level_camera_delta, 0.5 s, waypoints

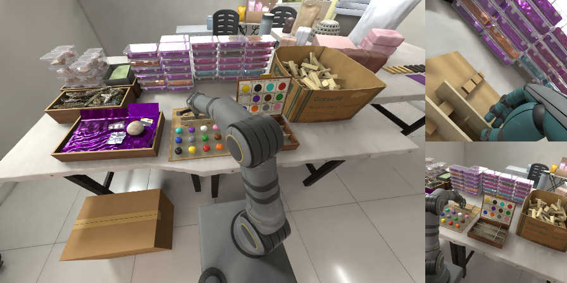R -83 489 563, -1 99 11, -10 -11 99, 7, tips 13 30 105, 20 50 105, 5 50 105. Base. Camera 525, 0 78 63, 100 0 0

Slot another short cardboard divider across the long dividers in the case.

R500504500500500500493t502520494i498489497m500490497 B500500500
